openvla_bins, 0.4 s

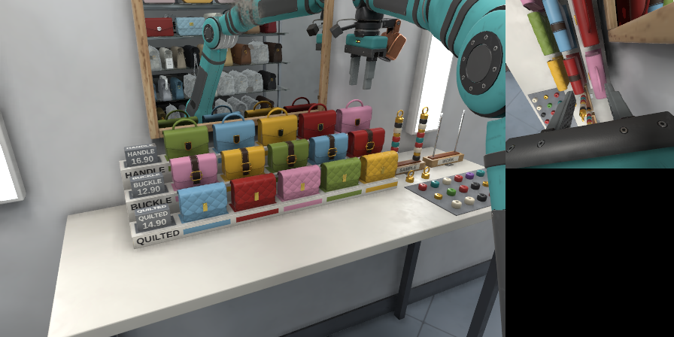R 292 -233 934, 0 90 44, -38 -41 83, 48. Base. Camera 436, -1 -92 -40

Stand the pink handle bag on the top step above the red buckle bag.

119 136 51 122 129 126 111 128 128 128
